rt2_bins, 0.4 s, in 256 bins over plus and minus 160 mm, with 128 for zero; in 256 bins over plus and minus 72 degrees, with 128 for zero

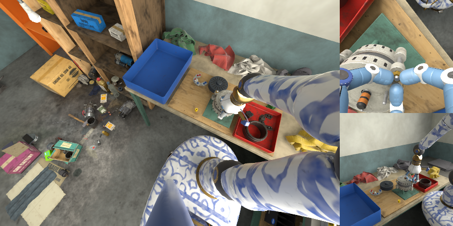R 349 72 143, 15 0 -99, -29 96 -5, 11, tips 0 -13 132, 12 7 133, -12 7 132. Base. Camera -8 179 711, 35 19 -92, 48 -88 0

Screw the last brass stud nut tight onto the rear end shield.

0 128 127 125 129 127 121 255 128 132 128 129 129 128 127 128 128 128 128 128
